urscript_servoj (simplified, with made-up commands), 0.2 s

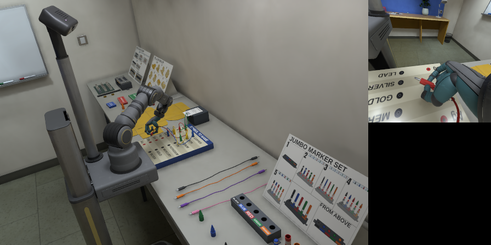R joints -33 65 22 64 7 86 -84, 288 323 98, -23 -53 -81, -80 58 -15, 2, tips 14 27 90, 16 47 92, 6 38 52. Torso joints 587. Base. Camera -106 -1302 981, 31 84 -45, 90 -41 -14
servoj([-0.5752, 1.1304, 0.3790, 1.1180, 0.1282, 1.5003, -1.4672])
rq_move(248)
set_thumb([0.014, 0.027, 0.090])
set_index([0.016, 0.047, 0.092])
set_middle([0.006, 0.038, 0.052])
set_torso([0.587])
set_base([0.000, 0.000, 0.0000])

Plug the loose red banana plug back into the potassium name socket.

servoj([-0.6717, 0.8722, 0.2635, 1.3230, 0.0122, 1.4499, -1.1832])
rq_move(255)
set_thumb([0.016, 0.042, 0.083])
set_index([0.018, 0.032, 0.082])
set_base([0.000, 0.000, -0.0001])
